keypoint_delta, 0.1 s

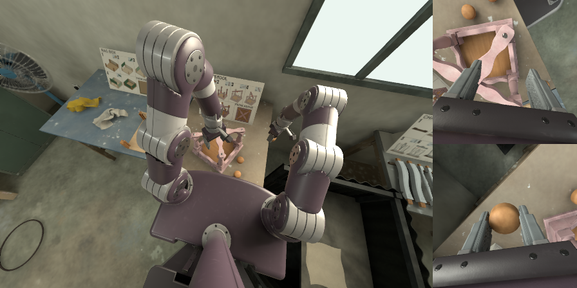R 339 763 430, 0 100 0, -75 1 -66, 45. L -6 623 325, 4 100 -5, -85 1 -53, 72. Base. Camera 1672, 0 89 45, 100 0 0

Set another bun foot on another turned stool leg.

R501500499492500494506499507 L546503474500501500495501506 B500500500
